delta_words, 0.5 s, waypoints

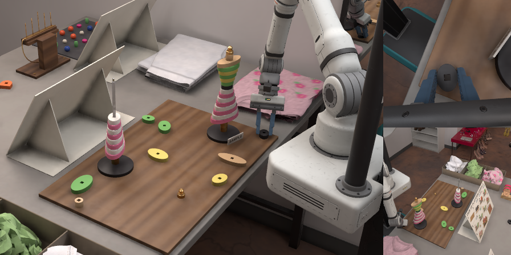R 287 1113 1798, -6 87 -50, -99 -1 11, 31. Camera 1144, 2 52 85, 100 -4 0

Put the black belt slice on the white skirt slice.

R left 19 up 67 near 54 tipaway 0 close 30
